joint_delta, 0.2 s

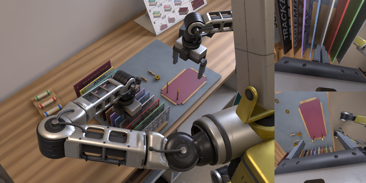R joints 100 17 -93 92 -81 89 -41, 434 -18 177, 0 1 -100, -90 -43 -1, 110. L joints 113 66 -123 126 -89 76 -8, 347 266 100, 0 0 -100, -90 -43 0, 3. Torso joints 363. Base. Camera -220 398 956, 61 -19 -77, -35 -94 -5

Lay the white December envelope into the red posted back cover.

L504501503501504504499497 B500500500
